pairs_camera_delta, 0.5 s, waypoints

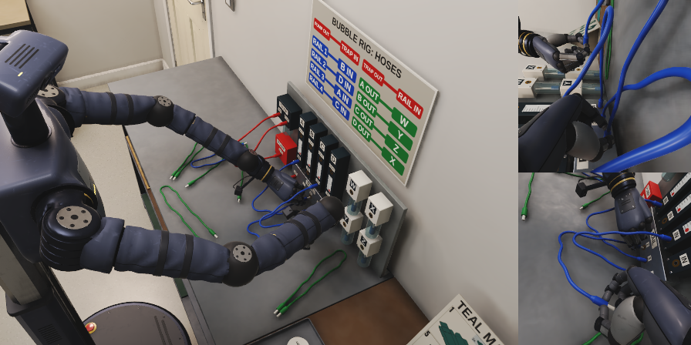R 130 212 1328, -13 87 48, -9 -50 86, 0, tips 18 36 106, 19 56 108, 6 45 63, -10 43 56, -22 41 51. L 137 91 1490, 71 33 62, -42 -50 75, 0, tips 15 -37 124, 17 -56 125, 7 -45 62, -10 -43 56, -22 -41 51. Base. Camera 1157, 0 -71 -71

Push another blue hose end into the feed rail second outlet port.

R: position x=+0 y=+0 z=+0 thumb thumb_x=+2 thumb_y=+15 thumb_z=-8 index index_x=+2 index_y=-14 index_z=-9 middle middle_x=+0 middle_y=+0 middle_z=+0 ring ring_x=+0 ring_y=+0 ring_z=-1 little little_x=+0 little_y=+0 little_z=+0 | L: position x=+4 y=-2 z=+1 rotation rx=+0.0 ry=+0.0 rz=-0.1 thumb thumb_x=+3 thumb_y=-26 thumb_z=-11 index index_x=+5 index_y=+28 index_z=-14 middle middle_x=+0 middle_y=+0 middle_z=+1 ring ring_x=+0 ring_y=+0 ring_z=+0 little little_x=+1 little_y=+1 little_z=+1
